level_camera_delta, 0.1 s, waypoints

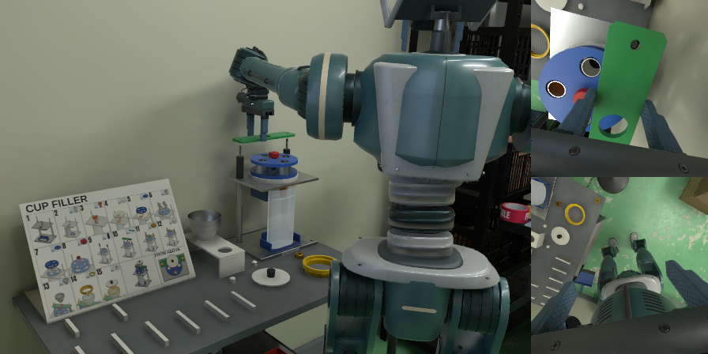R 398 32 1297, 0 100 0, 98 0 -18, 110. L -18 337 1671, 0 100 0, -64 0 77, 55. Base. Camera 705, 1 27 96, 100 -3 0

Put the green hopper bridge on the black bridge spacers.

R500500500 L500513500500501500490 B500500500
